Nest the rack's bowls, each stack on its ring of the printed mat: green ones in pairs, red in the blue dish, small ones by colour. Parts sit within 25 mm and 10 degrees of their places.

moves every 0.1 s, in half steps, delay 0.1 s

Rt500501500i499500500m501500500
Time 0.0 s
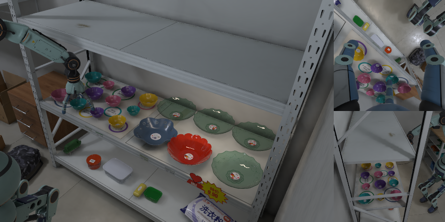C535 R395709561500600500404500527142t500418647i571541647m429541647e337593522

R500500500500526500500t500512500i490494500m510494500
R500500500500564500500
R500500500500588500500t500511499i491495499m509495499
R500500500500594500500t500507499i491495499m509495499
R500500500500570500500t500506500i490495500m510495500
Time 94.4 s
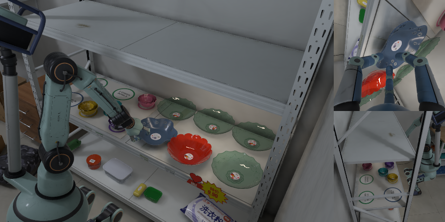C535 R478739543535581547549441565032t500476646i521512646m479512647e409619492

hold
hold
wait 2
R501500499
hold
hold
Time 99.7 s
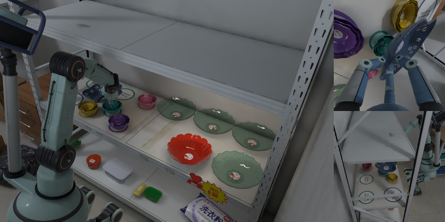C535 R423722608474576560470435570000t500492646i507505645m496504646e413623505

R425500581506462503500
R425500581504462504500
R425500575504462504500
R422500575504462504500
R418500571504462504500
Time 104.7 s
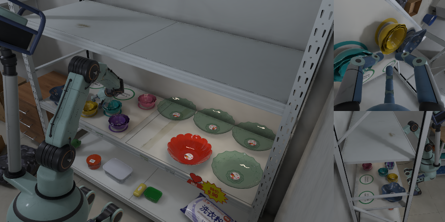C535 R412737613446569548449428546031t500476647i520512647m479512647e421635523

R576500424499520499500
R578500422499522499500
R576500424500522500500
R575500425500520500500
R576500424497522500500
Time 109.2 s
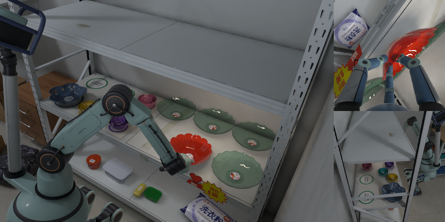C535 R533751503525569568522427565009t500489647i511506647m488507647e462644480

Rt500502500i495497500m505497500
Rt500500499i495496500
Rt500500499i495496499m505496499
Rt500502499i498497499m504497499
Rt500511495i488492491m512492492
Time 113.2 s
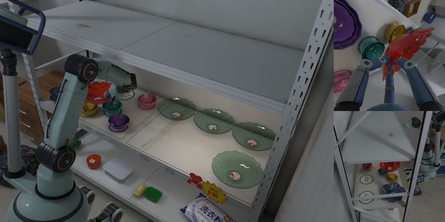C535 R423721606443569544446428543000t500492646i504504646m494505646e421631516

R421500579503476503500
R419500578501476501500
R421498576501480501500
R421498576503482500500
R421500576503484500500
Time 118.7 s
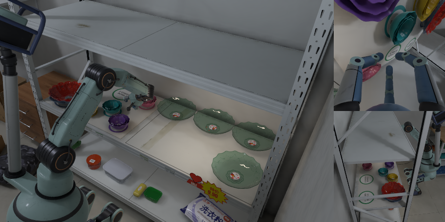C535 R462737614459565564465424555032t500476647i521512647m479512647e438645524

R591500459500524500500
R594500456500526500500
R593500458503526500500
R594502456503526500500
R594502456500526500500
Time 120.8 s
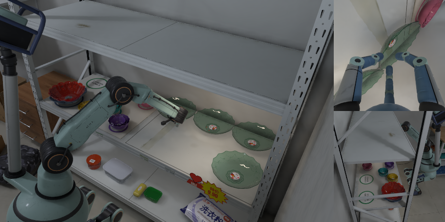C535 R527744588503562578502422562032t500476647i521512647m479512647e459655512

R500534517
R500526517t500505500i495497500m504498500
R501520518
R501518516t500505500i495497500m504497500
R500510508t500505500i495497500m505497500
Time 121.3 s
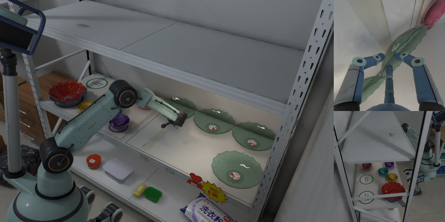C535 R527751592503562578502422562023t500481647i517510647m483510647e461660515

R500502503501500499500t500505500i495497500m505497500
Rt500505500i495497500m505498500
Rt500505500i495497500m505497500
Rt500505500i495497500m505497500
Rt500505500i494497500m505497500
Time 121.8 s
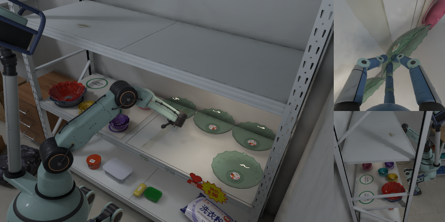C535 R527751593503562579502421562008t500488647i510506647m489506647e461660515

Rt500505500i494497499m505497499
Rt500500499i499499499m506496499
Rt500505497i493495496m506495496
Rt500514492i483489488m516489489
Rt500523487i474484479m524485480
Rt500524485i473483477m526484478
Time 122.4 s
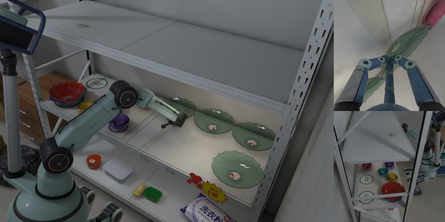C535 R527751593503562578502421562000t500491646i505504646m494504646e461660515

R500494500m526484477
R500470500
R500440500499500501500i473483476
R500414500
R500398500
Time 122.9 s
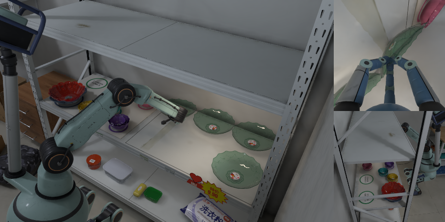C535 R527739593503563578502422563000t500492646i505505646m495505646e458654514

R500396500
R503404497
R519436485503504500500
R536468468503510500500
R557486453503518500500
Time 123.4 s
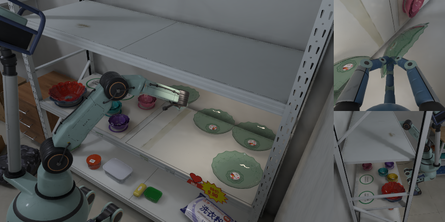C535 R531719589506562578505422562000t500492646i505505646m495505646e453647509

R575494442500522500500
R582500438500524500500
R583500439500524500500
R586500442501526499500
R584500446501528499500
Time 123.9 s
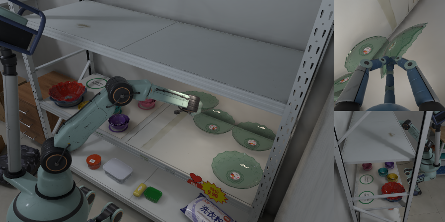C535 R552718574521563575517422560000t500492646i505505646m495505646e459650505

R574500462501526499500
R554498481501520499500
R530498493
hold
R500498500501502499500
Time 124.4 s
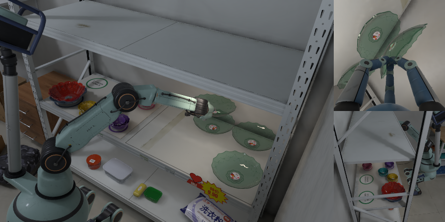C535 R567718567533562571527422556000t500492646i505505646m495505646e465655502

hold
hold
R511512500500504500500
R520528498499506499500
R516546499
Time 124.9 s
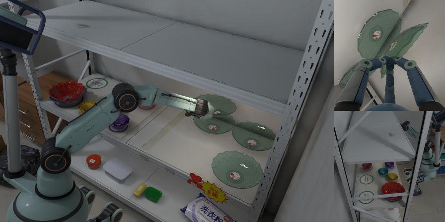C535 R569721567536563569528422556000t500492646i505505646m495505646e466657503

R504558499500502500500
R500558500
R500552500
R500538500500500500500
R499528499
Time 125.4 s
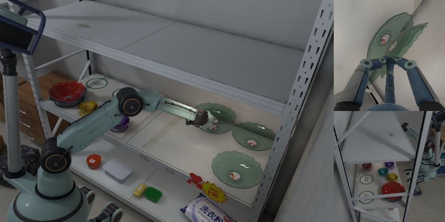C535 R570736567536563569529422556000t500492646i505505646m495505646e469663504

R499522499
R500522500500500500500t500521487i474483477
R500522500t500514491i481487484m518488485
R500520500500500500500t500501497i497496495m503496495
R500512500t500491501i509503500m491503500
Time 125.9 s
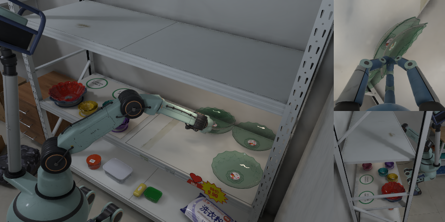C535 R570742566536564568529423557000t500491645i505505646m494505646e470665504

Rt500490502i510504501m490504501
Rt500491502
Rt500494501
hold
Rt500496499i504502500m497502500
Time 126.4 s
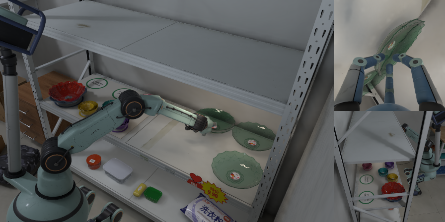C535 R570742566536563568529423556021t500479647i515509647m485509647e471665504

R497498494t500493499i506503500m494503500
R493494487499500501500m495503500
R492492483
R490494484t500502500
R492492483t500504500
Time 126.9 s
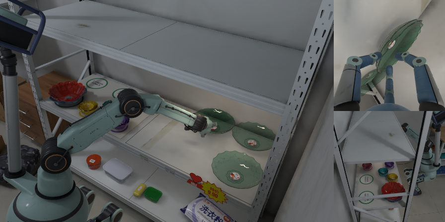C535 R568741563536564568529423557034t500472647i520512647m479512647e469662503

R489486480t500498500i505503500m495503500
R489480477t500495500i506504500m494503500
R489474477501500499500
R496484490506500497500
R504502504507500496500
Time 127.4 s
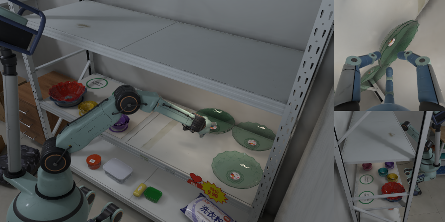C535 R565736558537562569528422555044t500469647i526515647m474515647e467657501

R507508507506500497500
hold
hold
R500520503501500499500
R503538509
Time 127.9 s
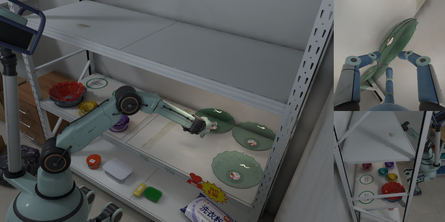C535 R566738560538559571527420553045t500469647i527516647m474515647e468659501

R505544511
R505538511
R507532513
R507524516t500505500i495497500m505497500
R508520517
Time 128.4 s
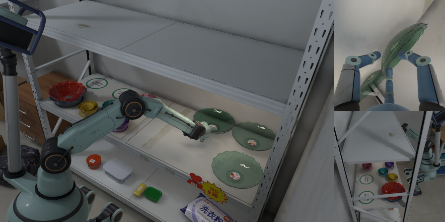C535 R568748563537559571527419553044t500470647i526515647m474515647e471666503

R508518514t500505500i495497500
R505510509t500505500i495497500m505497500
R501502504t500505500i495497500m505497500
Rt500505500i495497500m505497500
Rt500505500i495497500m505497500
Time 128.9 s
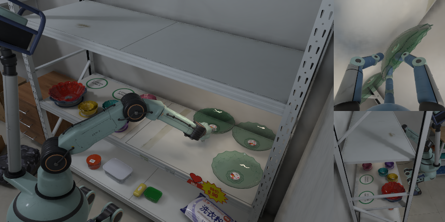C535 R569750565538559571527419553026t500478647i518511647m481511647e472669504

Rt500505500i495497499m505497499
Rt500505500i495496499m505497499
Rt500505500i495497500m505497500
Rt500505500i496497500m505497500
Rt500505500i496497500m505497500
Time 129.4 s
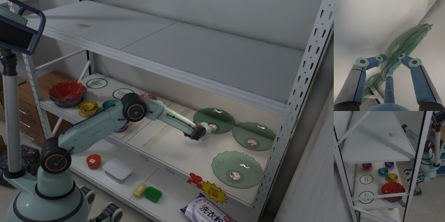C535 R569750565538559571527419553012t500486647i512507647m487508647e472669504

Rt500505500i495497499m505497499
Rt500500499i495496499m506496499
Rt500499499i494496499
Ri495496499m505495499
Rt500504499i497497498m503497498
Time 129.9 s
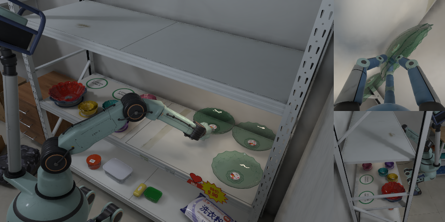C535 R569750565538559571527419553005t500485647i507505647m493505647e472669504

Rt500511495i489493492m511492492
Rt500519490i480487483m521487483
R500496500t500524485i473484476m527483476
R501468499i474484478m526484477
R501436499i475484478
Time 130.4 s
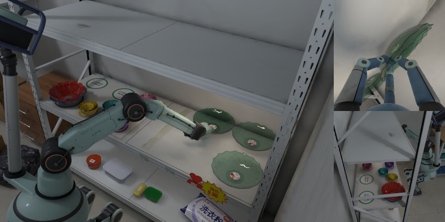C535 R569748565538559571527420553001t500488646i505504645m495504646e472667504

R500410500
R499398501t500522487
R487414507503496500500
R470438515503490500500
R444464532501482499500
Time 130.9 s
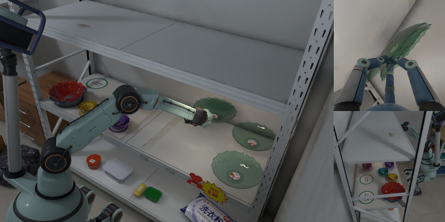C535 R566726567535559572526420554001t500488645i505505645m495505646e465656503

R421486545501476499500
R411498552503474500500
R408500555503474500500
R408500558501474501500
R413500559500474500500
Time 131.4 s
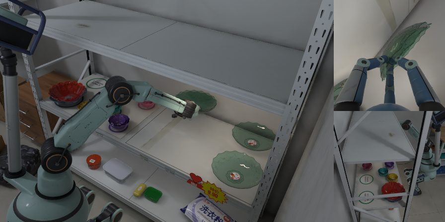C535 R542724581518559579513419558001t500488645i505505645m495505646e457649507

R414500563500474500500
R415500568501476501500
R417498569501478501500
R417498569501480501500
R420498569501480499500
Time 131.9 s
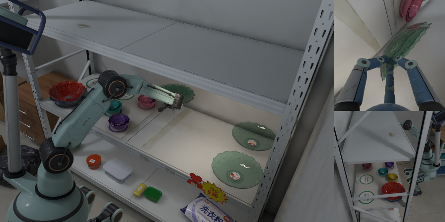C535 R518725600500560580501420560001t500488645i505505645m495505646e450646513

R419498572501480499500
R420498569501480501500
R420498569501480501500
R418498571503480500500
R418498571503480500500
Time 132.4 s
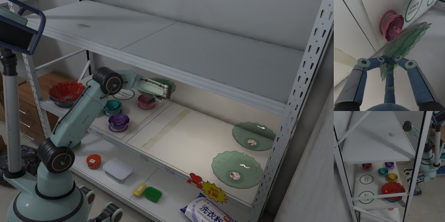C535 R495725619486560579489420559001t500488645i505505645m495505646e444647521

R418498568501480501500
R418498568501480501500
R417500569503482500500
R418500571504484501500
R420498569504484501500
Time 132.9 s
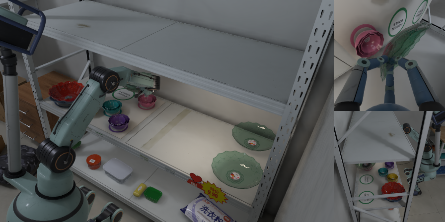C535 R471725639472560575479420556001t500488645i505505645m495505646e439651530

R422498566501484501500
R435496557501486501500
R454498542503492500500
R477498519503496500500
R491498506
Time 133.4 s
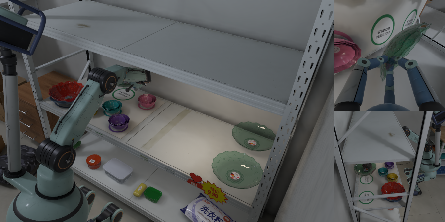C535 R456725652464560572473420554001t500488645i505505645m495505646e435656537

hold
hold
hold
hold
R491508514503498503500
R483522528503496503500
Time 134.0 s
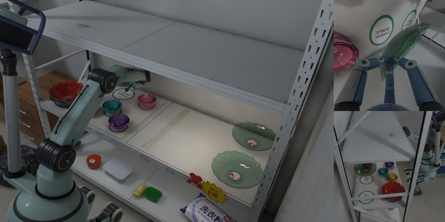C535 R456725652464560572473420553001t500488645i505505645m495505646e435658538

R485542522504496501500
R494558508
R499564501504500501500
R500560500
R501544499
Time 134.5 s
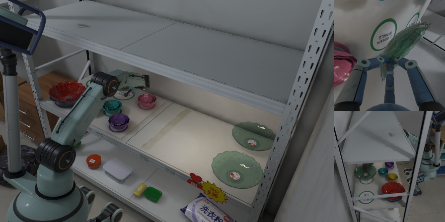C535 R453739656462558572473418551001t500488645i505505645m495505646e437666543

R501532499
R500524500
R499524499m525484478
R500524500t500515492i483489486m517489486
R500520500t500501498i500498496m500498496
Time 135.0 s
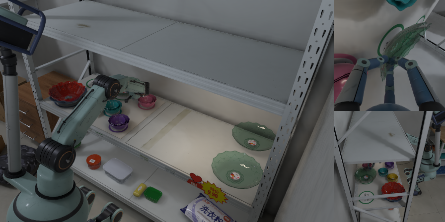C535 R453747656462558572473418551001t500488645i505505645m495505646e438670545

R500512500t500491501i512505501m487505501
Rt500489501i514506501m485506501
Rt500489501i515507502m484506502
Rt500495500i508504501
R500498497t500498501m496503501
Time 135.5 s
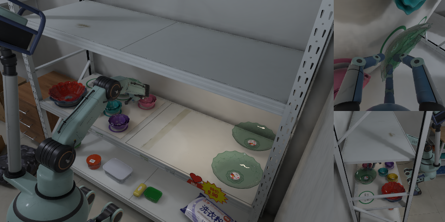C535 R453750656462557573473418550029t500477646i519511646m480511646e438671545

R506488489m500501500
R510476479497500500500m501500500
R512466478
R512460480t500500499
R517450478499502499500
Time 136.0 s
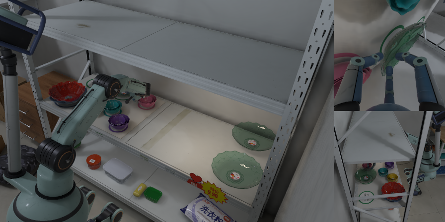C535 R455744652462558572473418551032t500476647i521512646m479512646e438665541

R527448471499508499500
R550464460496518499500
R569490450496526499500
R583500445496532499500
R589502442496534499500
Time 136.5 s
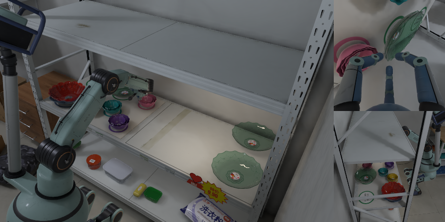C535 R468735641474560576481420557032t500476646i521512646m479512646e439654533

R589502442496534499500
R587504444497532500500
R587502444497532500500
R589502442496532499500
R586502445496532499500
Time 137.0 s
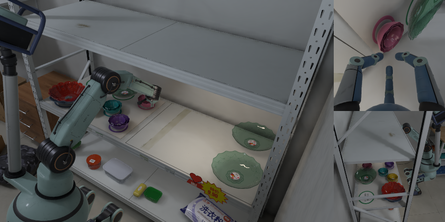C535 R494736625498562578500422562032t500476646i521512646m479512646e442649525

R586502442497532500500
R589502442494532500500
R584502446494530500500
R584502446494532500500
R587500446493534501500
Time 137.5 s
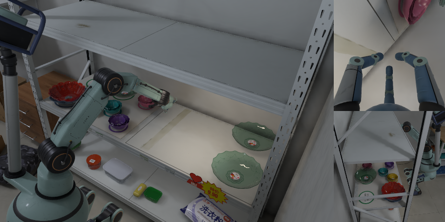C535 R518737610521565573518424563032t500476646i521512646m479512646e447649520

R587500446491534503500
R590500446491534503500
R590502446494534503500
R589502448494536503500
R587502449494536503500
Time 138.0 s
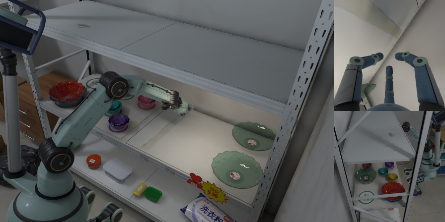C535 R544737594540571558540429558032t500476646i521512646m479512646e453653518

R586500448496536501500
R587502444497538503500
R586502442500538500500
R583502439501536496500
R580502436503536494500
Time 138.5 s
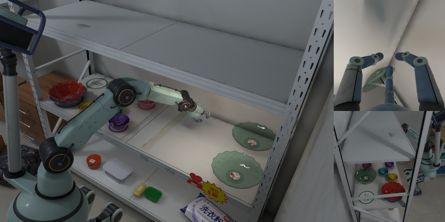C535 R568737579556573540559432543032t500476646i521512646m479512646e462662516

R579504435503534492500
R579504432504534490500
R578504431504534487500
R572504436504532487500
R559502446503528489500
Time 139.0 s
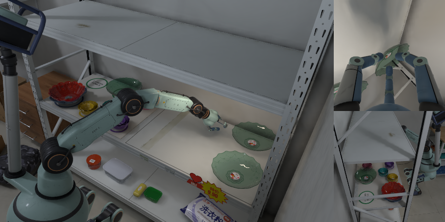C535 R591738560571566522563425521032t500476646i521512646m479512646e470672513

R543502458502520490500
R523502478500510494500
R507502493500504497500
hold
hold
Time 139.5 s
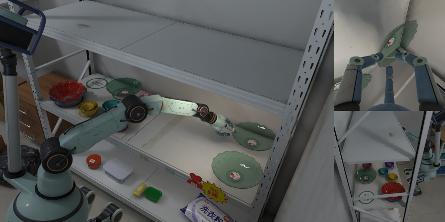C535 R599738552577562514561422512032t500476646i521512646m479512646e472676512

R506522500
R510544499
R514546500
R516536502
R516526502
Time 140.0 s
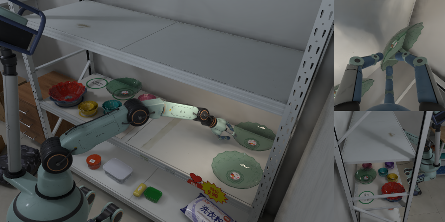C535 R601746552577562513561422512032t500476646i521512646m479512646e475685512

R516520502t500504500i496498500m504498500
R513516502
R511512503t500504500m504498500
R507508502t500504500i496498500m504498500
Rt500504500i496498500m504497500
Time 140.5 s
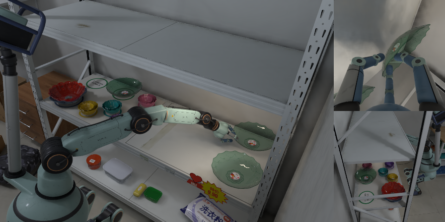C535 R605751553577562514561422512024t500480646i517510646m482510647e478693512

Rt500504500i496498500m504497500
Rt500504500i496497500m504497500
Rt500504500i496497500m505497500
Rt500504500i496497500m505497500
Rt500504501i495497500m505497500
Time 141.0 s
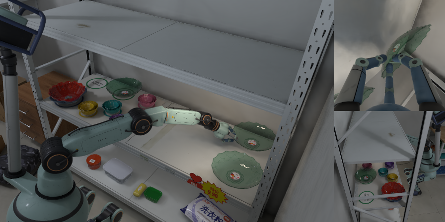C535 R605751553577562514561421512012t500486646i512507647m488507647e478693512

Rt500504500i495497499m505497499
Rt500505500i495497499m505497499
Rt500500499i495497499m506496499
hold
Rt500506497i494495496m507495496
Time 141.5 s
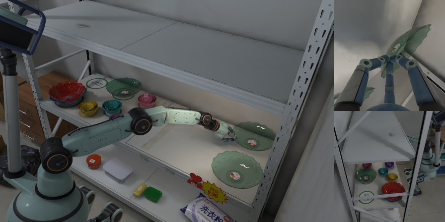C535 R605751553577562514561421512003t500489647i507505647m493505648e478693512

R500496500t500516492i484490488m517490487
R500472500500502497500t500524486i475485478m525485477
R500444500t500524485i473484477m527484476
R500418500501500496500
R501402499502500493500
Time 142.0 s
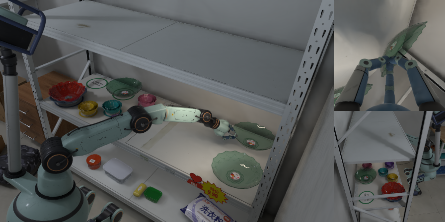C535 R605743553578561513560421511000t500492646i506505646m495505646e476687512

R499398499502502493500
R493414498500504494500
R479442490500510497500
R459470478500518503500
R441486462500526506500
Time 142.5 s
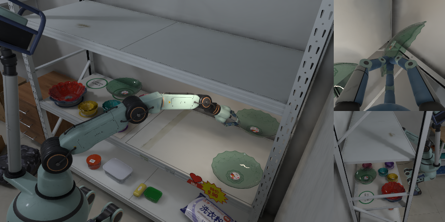C535 R601721551581558509557418507000t500492645i506505646m495505646e470671512

R429494449500530506500
R423498438500528503500
R426500432499524501500
R428502428499520501500
R432502427499520501500m524483477
